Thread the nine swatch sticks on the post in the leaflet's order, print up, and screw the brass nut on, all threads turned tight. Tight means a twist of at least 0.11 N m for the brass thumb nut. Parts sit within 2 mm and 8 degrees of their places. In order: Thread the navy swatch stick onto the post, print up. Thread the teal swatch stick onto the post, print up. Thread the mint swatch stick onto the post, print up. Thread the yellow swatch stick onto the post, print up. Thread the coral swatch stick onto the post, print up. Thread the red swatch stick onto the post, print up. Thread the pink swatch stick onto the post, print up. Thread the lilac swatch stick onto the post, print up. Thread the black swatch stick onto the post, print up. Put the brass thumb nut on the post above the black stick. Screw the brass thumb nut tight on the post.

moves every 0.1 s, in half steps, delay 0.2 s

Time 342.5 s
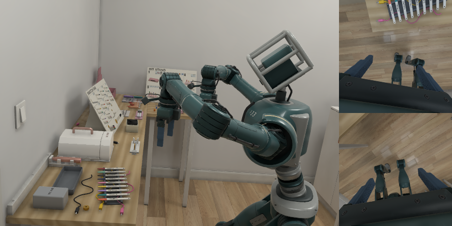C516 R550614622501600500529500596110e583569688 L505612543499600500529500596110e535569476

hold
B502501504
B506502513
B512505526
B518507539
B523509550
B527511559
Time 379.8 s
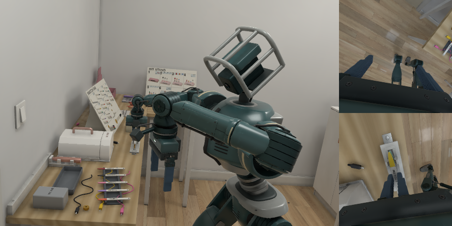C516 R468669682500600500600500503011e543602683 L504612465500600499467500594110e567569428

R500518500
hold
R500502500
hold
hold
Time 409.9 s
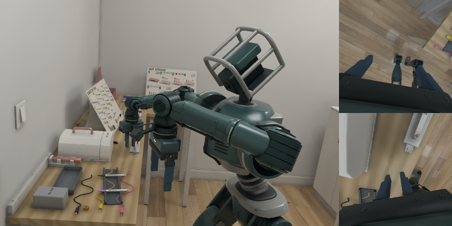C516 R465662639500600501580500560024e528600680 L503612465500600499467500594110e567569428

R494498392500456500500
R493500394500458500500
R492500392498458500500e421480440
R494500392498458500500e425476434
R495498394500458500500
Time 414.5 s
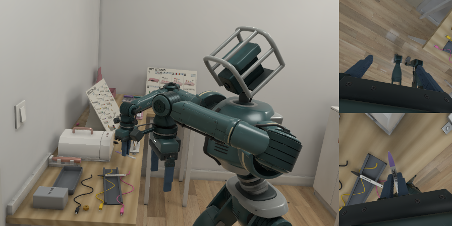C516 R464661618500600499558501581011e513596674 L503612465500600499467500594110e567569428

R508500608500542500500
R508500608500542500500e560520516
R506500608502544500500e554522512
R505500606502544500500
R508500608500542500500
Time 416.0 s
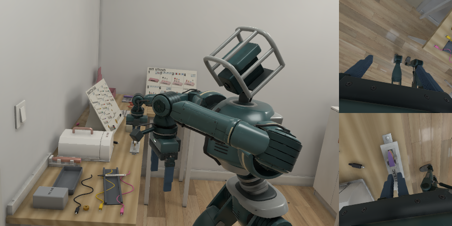C516 R469667682500600500600500504011e543604683 L503612465500600499467500594110e567569428

hold
R498500498
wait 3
R500502500
R500504500
R500508500
R500510500
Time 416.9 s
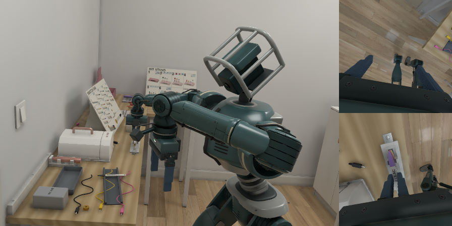C516 R468667682500600500600500504011e543604683 L503612465500600499467500594110e567569428

R500514500
R500516500
R500514500
R500508500
R500506500
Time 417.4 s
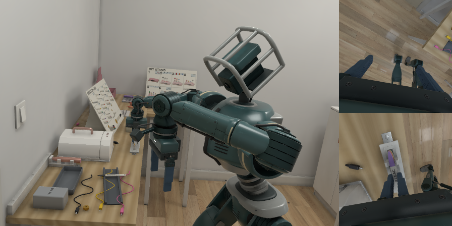C516 R468670682500600499600500504011e543604683 L503612465500600499467500594110e567569428

hold
hold
R502502500500500500513
hold
hold
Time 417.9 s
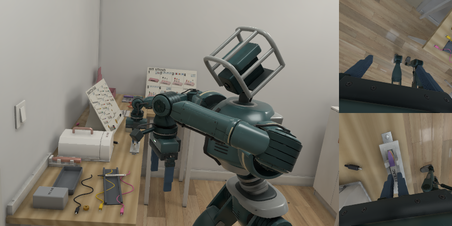C516 R468671682500600500600500504011e543604683 L504612465500600499467500594110e567569428

hold
R500496500
R500476500
R499456492500496500500
R494456458500478500500
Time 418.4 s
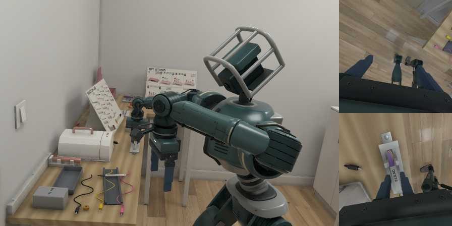C516 R469671682500600500600500504024e543604683 L503612465500600499467500594110e567569428

R488466421500458500500e484500498
R483482401500446500500e469500495
R481494393500442500500
R482500391500442498500
R482502391500442498500
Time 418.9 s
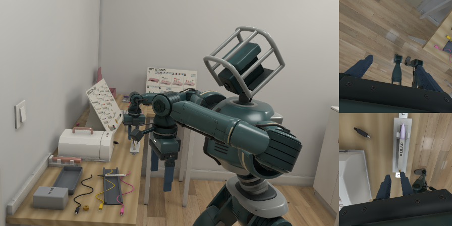C516 R465662665500600500593500536024e540603682 L503612465500600499467500594110e567569428

R482500391498442500500
R484500391498442500500
R482500391500442500500
R482500391500442500500
R482500391498442500500
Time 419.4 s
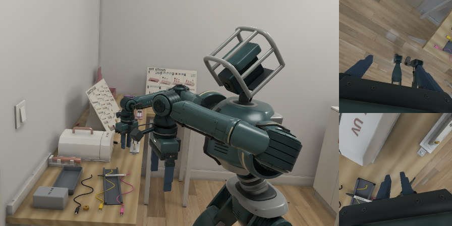C516 R460662635500600500559500581024e523598678 L504612465500600499467501594110e567569428

R482498391498442500500e422476446
R482498391500442500500
R483500393500442502500
R486512403498448500500
R487522419498456500500
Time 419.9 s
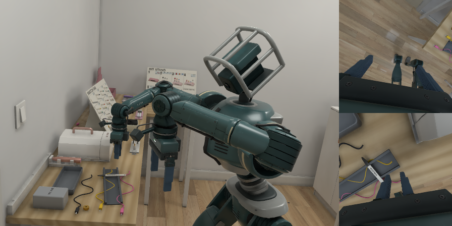C516 R455662605500600501507499600024e501592665 L503612465500600499467501594110e567569428

R490532449498472500500
R496536480500490500500
R500526498
hold
hold
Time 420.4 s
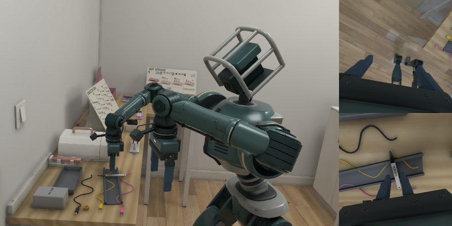C516 R452669590501600500479500598024e489593652 L503612465500600499467500594110e567569428

hold
hold
R500516498
R500532498
R500532500
R500522500e498500496
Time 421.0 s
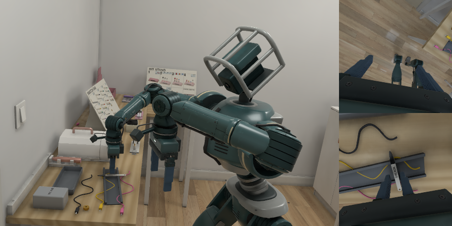C516 R453672590500600500480500598024e489594652 L504612465500600499467500594110e567569428

R500512500
hold
hold
R500500500500500500476
hold
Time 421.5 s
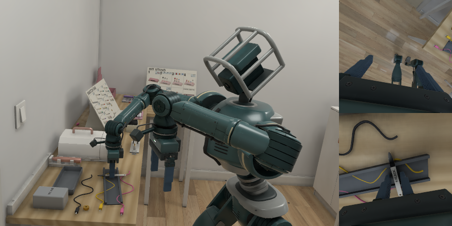C516 R452676590500600500480500598024e488595651 L503612465500600499467500594110e567569428

hold
hold
hold
hold
R502478502
R503454506500502500500
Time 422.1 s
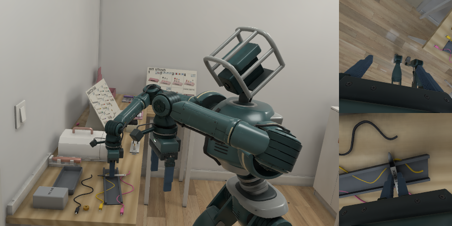C516 R452676590500600500480500598011e488595651 L503612465500600499467500594110e567569428

R511438527500514500500
R519436550500528500500
R528456573500540500500
R536482589500550500500
R536496597500554500500
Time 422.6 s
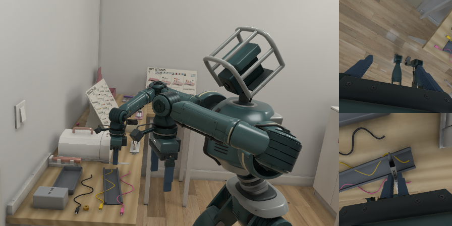C516 R456662597500600500494500600011e494592658 L503612465500600499467500594110e567569428

R535500599500554498500
R531500599500554498500
R527500600502554500500
R523500600502554500500
R521500602500554500500
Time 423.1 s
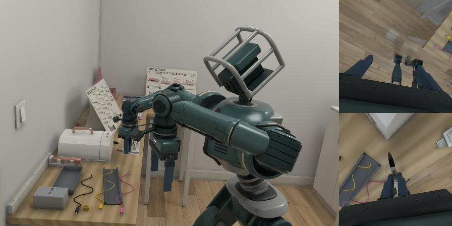C516 R465661621500600499540501592011e517597675 L503612465500600500467500594110e567569428

R515500603500554500500e572524518
R509500604500554498500
R503500602500554498500
R499500601502554500500
R495498603502554500500e526508503
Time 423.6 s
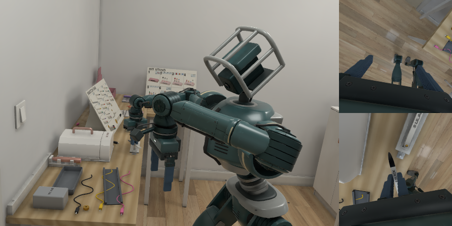C516 R470661652500600499583501556011e538603682 L503612465500600499467500594110e567569428

R493500601502552500500e512510501
R491506589500546500500e504508500
R494512573500538500500
R497524543502522502500
R498530516502508502500
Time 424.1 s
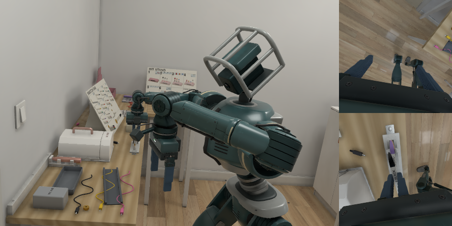C516 R469662679500600499599500510011e544605683 L503612465500600499467500594110e567569428

R498520502
hold
hold
R500500500
hold
R500504500
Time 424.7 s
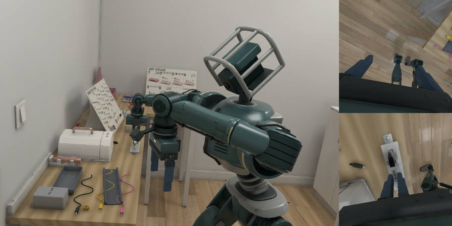C516 R468666682500600500600500504011e544605683 L503612465500600499467500594110e567569428

R500506500
R500508500
R500510500
R500514500
R500516500
R500510502
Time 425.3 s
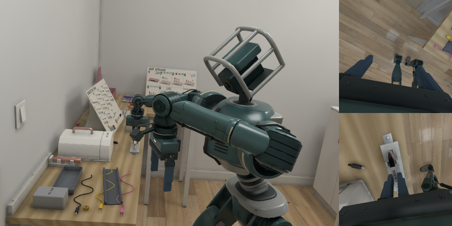C516 R468668683500600500600500504011e543605683 L503612465500600499467500594110e567569428

hold
R500502500
hold
hold
R500500500500500500513
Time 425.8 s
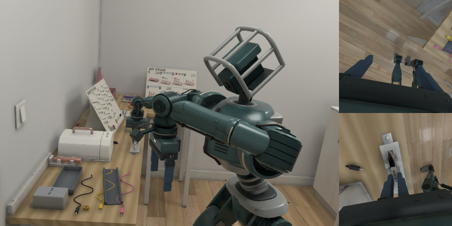C516 R468671683500600500600500504011e543604683 L503612465500600499467500594110e567569428

hold
hold
hold
R502496500
R502476498
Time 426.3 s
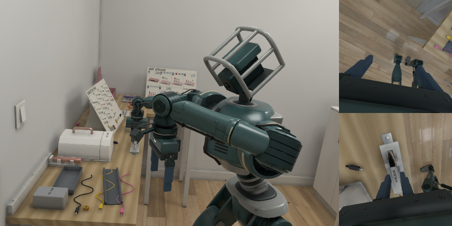C516 R468671683500600500600500504024e543604683 L503612465500600499467500594110e567569428

R499458490500502500509
R491458457500512500500
R485472419500522500500e475502497
R481486399500526498500
R481494395500528500500
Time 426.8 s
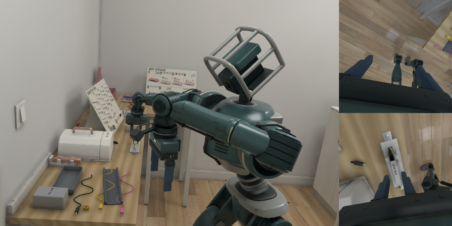C516 R468664679499600500600501500033e543604683 L504612465500600499467500594110e567569428

R483500393500530500500
R483500393498530500500
R481500393498530500500
R481500393498530500500
R480500391498530500500
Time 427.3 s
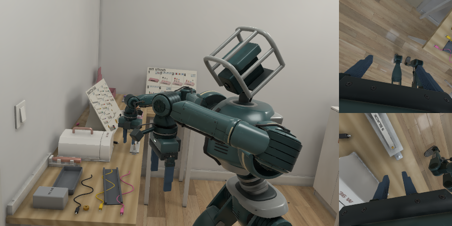C516 R462662650500600500596500473033e531601681 L503612465500600499467500594110e567569428

R482500391500530500500
R483498393498530500500e425476454
R483498393498530500500e426474452
R481498393498530502500e425476442
R482500391498530500500
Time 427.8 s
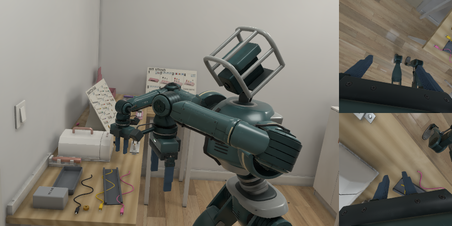C516 R457662620501600500585499447033e510595672 L503612465500600499467501594110e567569428

R481500393500530500500
R483500393500530500500
R483500393498530500500
R483500393498528500500
R483500393498528500500e454488410
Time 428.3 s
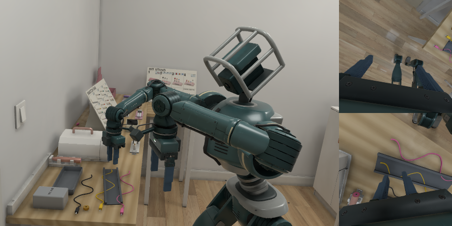C516 R451662591500600501566500425033e490590653 L503612465500600499467501594110e567569428

R483498393500530502500e460494406
R483498393500530502500e468498405
R483500393498528500500
R483500393498528500500
R485500393500530500500
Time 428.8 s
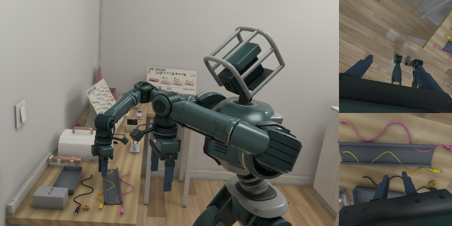C516 R446662561500600500543500410033e477588627 L503612465500600499467501594110e567569428

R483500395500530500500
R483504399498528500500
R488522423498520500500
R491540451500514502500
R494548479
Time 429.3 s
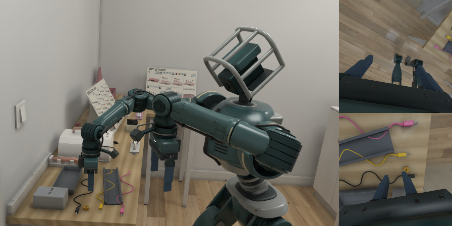C516 R441662532501600500516500401033e474592598 L503612465500600499467501594110e567569428

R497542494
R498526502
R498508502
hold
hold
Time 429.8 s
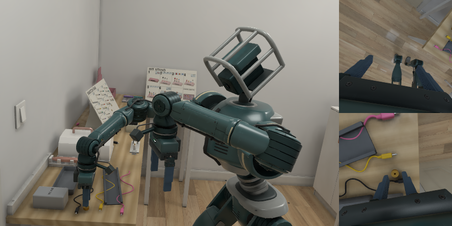C516 R440672525500600500510500401033e475598589 L503612465500600499467500594110e567569428

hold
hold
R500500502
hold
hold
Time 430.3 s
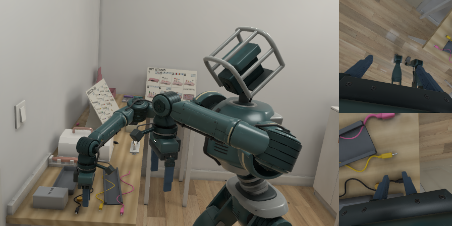C516 R439672526500600500510500401033e475598589 L503612465500600499467500594110e567569428

hold
R495488507500498500500
R490478515500496500500
R481486528500494500500
R474502539500490500500
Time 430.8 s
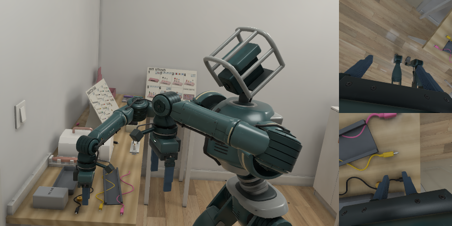C516 R439670527500600500511500401033e475598590 L503612465500600499467500594110e567569428

R469510546500488500500
R468510544500488500500
R476508535500490500500
R483506526500494500500
R489504513500496500500
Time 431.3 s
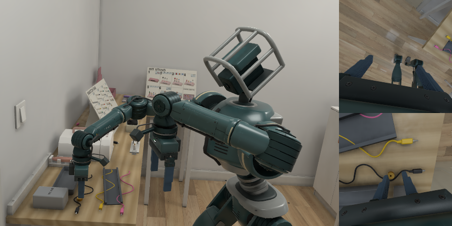C516 R431671538500600500521500402033e474598597 L503612465500600499467500594110e567569428

hold
hold
hold
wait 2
R500514500
R500528500
